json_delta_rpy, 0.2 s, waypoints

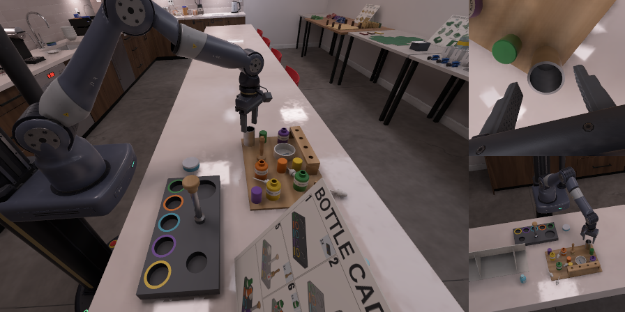R 604 193 97, -1 0 -100, -62 -78 1, 62. Base. Camera 527 -490 508, 2 77 -63, 100 -6 -4

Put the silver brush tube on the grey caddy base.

{"arm": {"position": {"x": 1.7, "y": -0.3, "z": -16.0}}, "base": {"forward": 0.0, "left": 0.1, "turn_left": 0.0}}
